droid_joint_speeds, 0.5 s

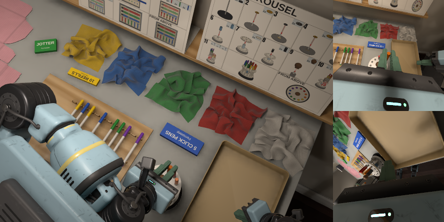R joints 122 31 -79 63 -66 89 -141, 625 -160 169, -10 51 -86, -11 -86 -50, 0. L joints 160 11 -99 105 78 -95 106, 524 27 325, 74 22 -63, 28 -96 0, 10. Torso joints 353. Base. Camera 380 -150 1163, 25 33 -91, 80 -60 0

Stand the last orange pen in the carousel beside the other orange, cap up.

[0.00, 0.00, 0.00, 0.00, 0.00, 0.00, 0.00, 1.00, -0.16, -0.20, -0.24, 0.18, -0.40, -0.01, 0.43, 1.00, 0.000, 0.000, 0.000, 0.000]
